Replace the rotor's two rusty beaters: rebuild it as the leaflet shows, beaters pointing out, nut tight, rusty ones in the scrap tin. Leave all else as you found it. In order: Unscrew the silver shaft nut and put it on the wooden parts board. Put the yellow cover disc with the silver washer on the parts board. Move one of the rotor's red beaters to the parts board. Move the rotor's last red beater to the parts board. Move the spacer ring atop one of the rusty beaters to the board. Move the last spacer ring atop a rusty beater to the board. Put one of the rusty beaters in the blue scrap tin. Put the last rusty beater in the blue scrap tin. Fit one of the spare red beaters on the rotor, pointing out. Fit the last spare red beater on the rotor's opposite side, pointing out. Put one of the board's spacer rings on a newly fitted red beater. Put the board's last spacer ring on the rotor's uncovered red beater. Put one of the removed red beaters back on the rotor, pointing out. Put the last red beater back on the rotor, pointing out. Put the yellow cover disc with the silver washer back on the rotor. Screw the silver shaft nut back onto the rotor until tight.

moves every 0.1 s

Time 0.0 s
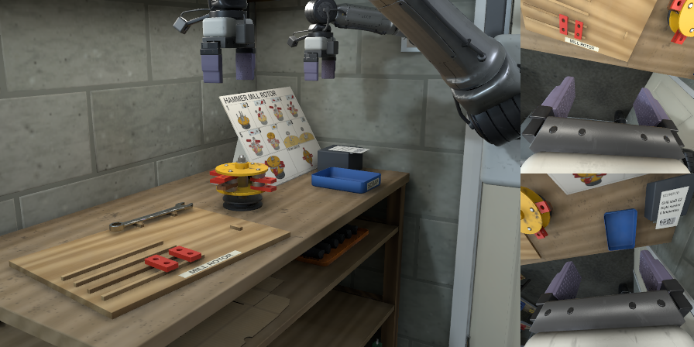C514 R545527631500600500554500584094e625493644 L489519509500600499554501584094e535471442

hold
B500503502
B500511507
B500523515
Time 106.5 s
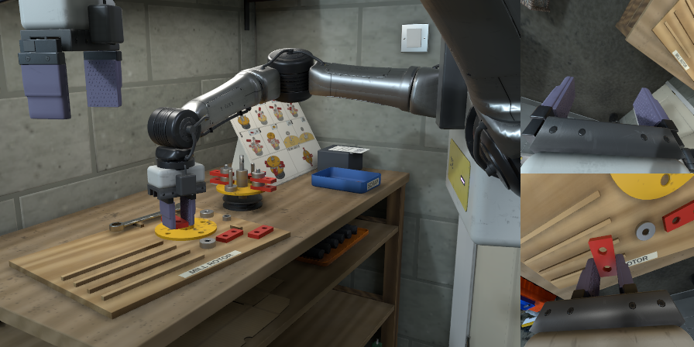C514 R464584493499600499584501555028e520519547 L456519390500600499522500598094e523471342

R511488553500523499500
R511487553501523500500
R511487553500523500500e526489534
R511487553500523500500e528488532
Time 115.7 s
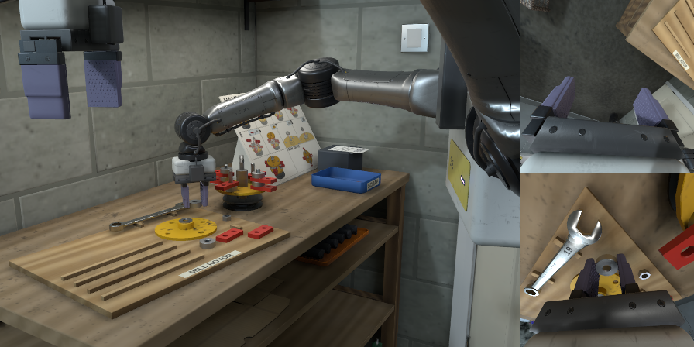C514 R463593555499600500596501528031e540524575 L456519390500600499522501598094e523471343

R503469503500502500500
R505468507500504499500
R508468510500507499500
R513468515500510500500
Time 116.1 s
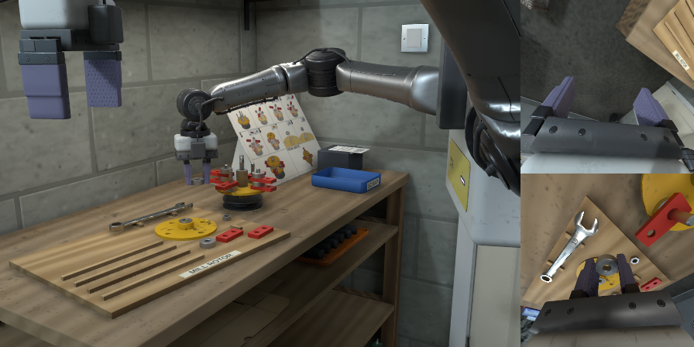C514 R466580558500600500597500522031e543518578 L456519390500600499522501598094e523471342

R517470520500512500500
R523475527500516500500
R527480532500520500500e529489518
R531486536500523500500e533492519
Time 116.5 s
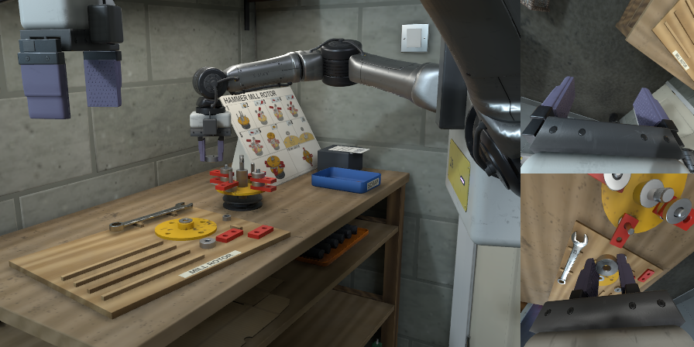C514 R475569569499600500600501499031e555513585 L456519390500600499522500598094e523471342

R533490539500524500500e536496519
R533494540500524499500
R532496538500523499500
R529502534500521500500
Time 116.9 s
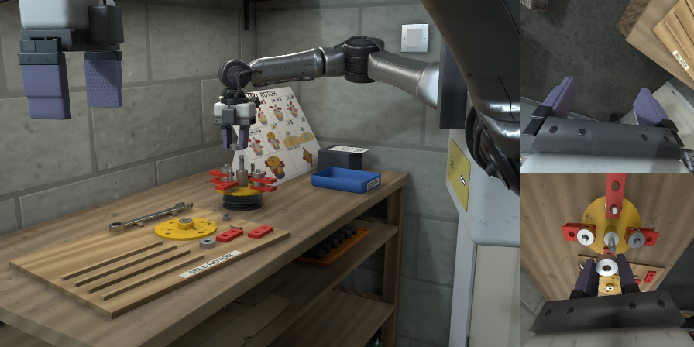C514 R489566585500600500594500465031e570513592 L456519390500600499522500598094e523471342

R525507529500518500500
R518515521500513500500
R510519513500508500500
R505518506500504500500
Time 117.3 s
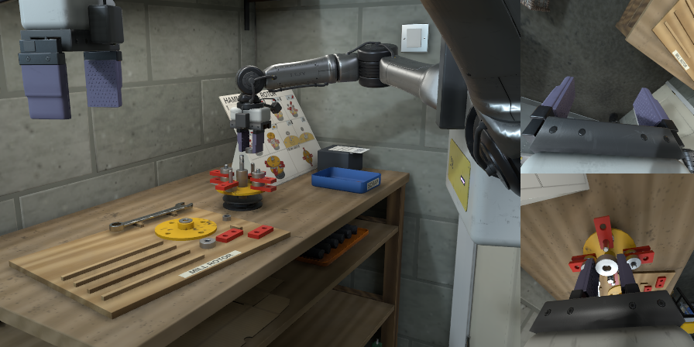C514 R497571594500600500584500446031e578516596 L456519390500600499522500598094e523471343

R501512502
R500506500
R499502500
hold
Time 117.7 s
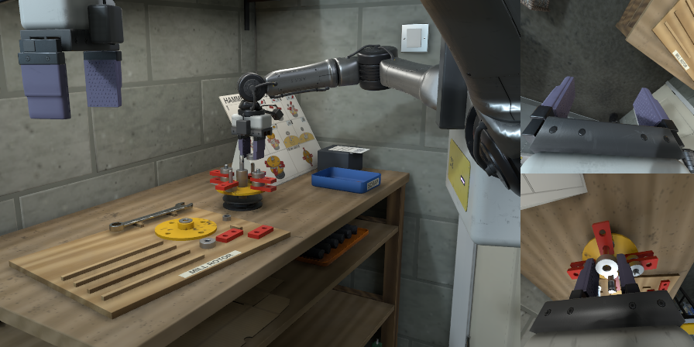C514 R497575595500600500584500445031e578518596 L456519390500600499522501598094e523471343

R500500500
hold
hold
R499503500
R499506500
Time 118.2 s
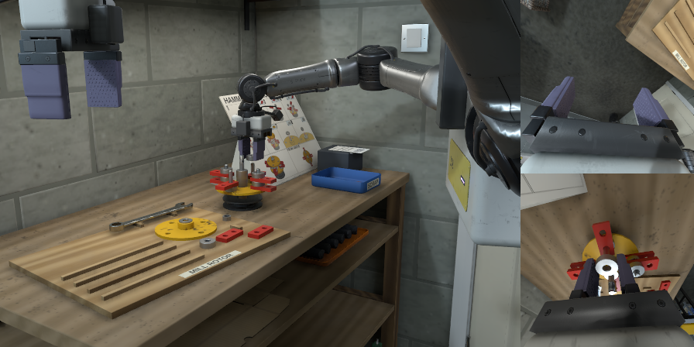C514 R497576595500600500584500446031e578518596 L456519390500600499522501598094e523471343

R500509500
R500511501
R500514501
R500517499
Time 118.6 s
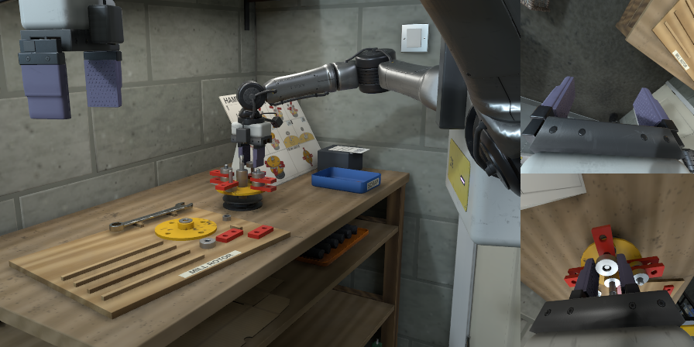C514 R497581595500600500584500446031e577519596 L456519390500600499522501598094e523471343

R500516499
R500512500e495499499
R500507500e496497499
R500502500500500500500e500500500
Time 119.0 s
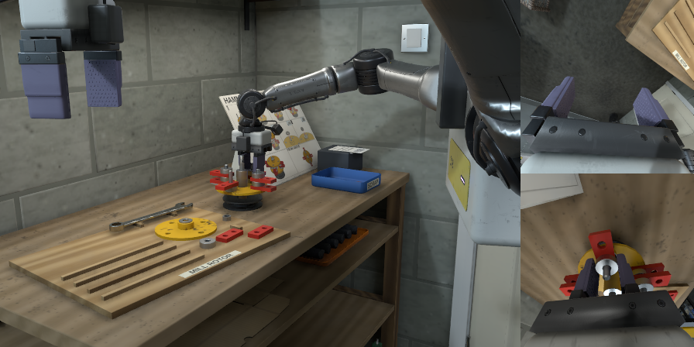C514 R497585595500600500584500446031e576520596 L456519390500600499522501598094e523471343

R500500499
hold
R500500499500500500515
hold
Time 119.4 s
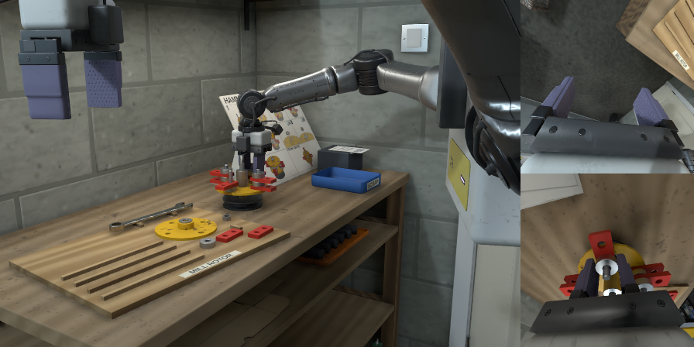C514 R497585595500600500584500446033e577520596 L456519390500600499522501598094e523471342

hold
R500500500
hold
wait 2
R500494500
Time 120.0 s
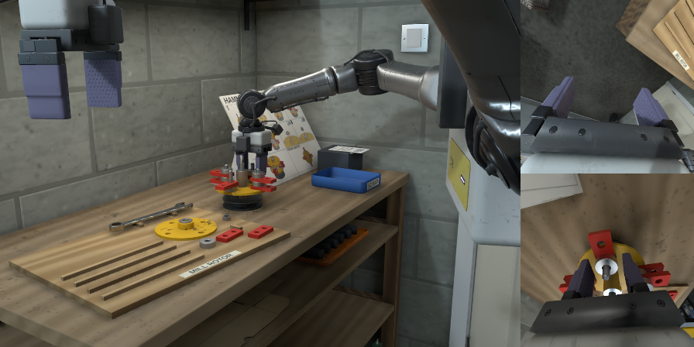C514 R497585595500600500584500446046e577520596 L456519390500600499522501598094e523471342

R500485500
R499474500
R499466497
R497465487
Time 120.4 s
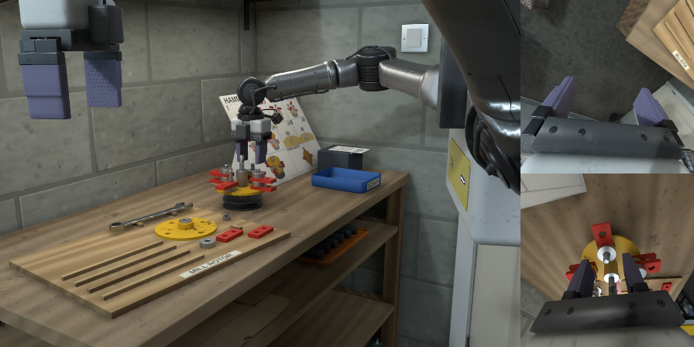C514 R497575594500600500584500445046e578517596 L456519390500600499522501598094e523471342

R494469475
R491480463
R489492455e484489493
R489502451
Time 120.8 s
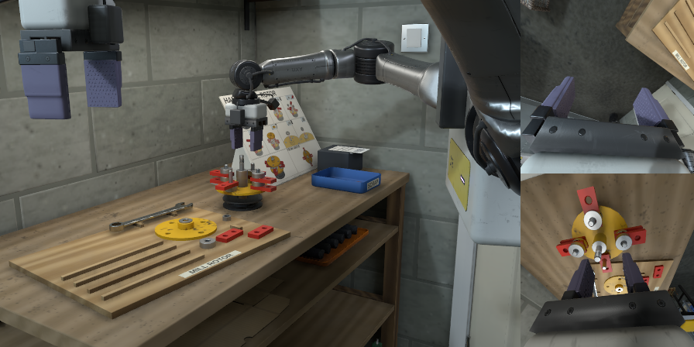C514 R493566580500600500584500445046e574513594 L456519390500600499522501598094e523471342

R488507450
R488512449
R488513449
R488514449e471497485
